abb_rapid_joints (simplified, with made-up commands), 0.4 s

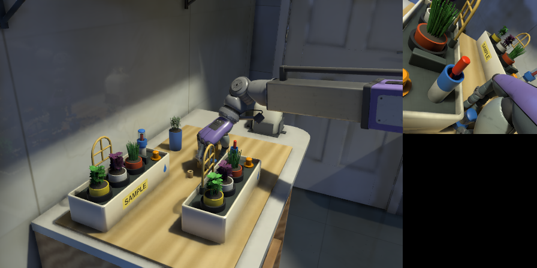R joints 2 82 224 38 -77 -87, 757 83 40, 0 0 -100, 23 97 0, 30, tips 14 25 122, 23 71 123, 6 70 123, -8 32 79, -18 32 71. Torso joints 645. Camera 230 766 519, 59 -70 -41, -75 -66 3
MoveAbsJ [2.5,81.5,223.5,37.6,-76.7,-86.6], v10, fine, tool0;
g_MoveTo 30.4;
Set_thumb [14.5,24.9,122.3];
Set_index [23.4,70.6,123.4];
Set_middle [6.0,70.0,122.9];
Set_ring [-8.4,31.7,78.6];
Set_little [-18.1,32.3,70.5];
Set_torso [645.0];

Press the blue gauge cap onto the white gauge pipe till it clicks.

MoveAbsJ [2.4,81.5,223.4,37.6,-76.6,-86.6], v10, fine, tool0;
g_MoveTo 17.3;
Set_thumb [15.5,31.9,122.3];
Set_index [23.4,61.6,122.9];
Set_middle [6.0,65.0,122.9];
Set_ring [-8.4,31.7,78.2];
Set_little [-17.8,32.5,71.0];
